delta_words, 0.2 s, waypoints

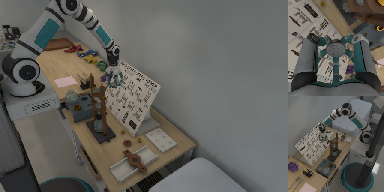R -172 677 1193, 0 100 1, -51 0 86, 52, tips 0 -33 146, 32 -10 146, 20 28 146, -20 28 147, -32 -11 146. Base. Camera 1012, 3 54 84, 100 -6 0

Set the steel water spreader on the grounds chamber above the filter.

R left 3 up 53 near 5 tipnear 1 ccw 2 close 15t500513494i483506493m489485493r511484492l517506493 B500500500
